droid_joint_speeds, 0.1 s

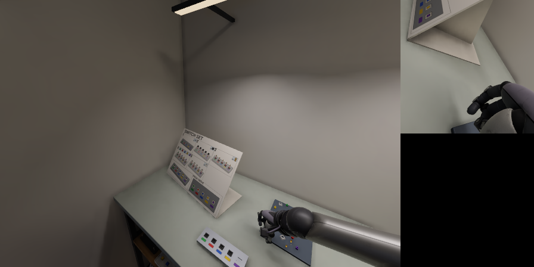R joints 140 55 28 114 -99 -33 58, 517 -190 44, -2 14 -99, 100 6 -1, 20, tips 14 17 91, 14 62 92, 6 37 63, -8 34 55. Torso joints 710. Base. Camera 143 5 562, 93 7 -36, 7 -100 0

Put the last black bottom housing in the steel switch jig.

[-0.60, 0.30, 0.62, -0.74, 1.44, -0.23, -2.41, 0.74, 0.000, 0.000, 0.000, 0.000, 0.000, 0.000, 0.000, 0.000, 0.000, 0.000, 0.000, 0.000, 0.013, 0.000, 0.000, 0.00]
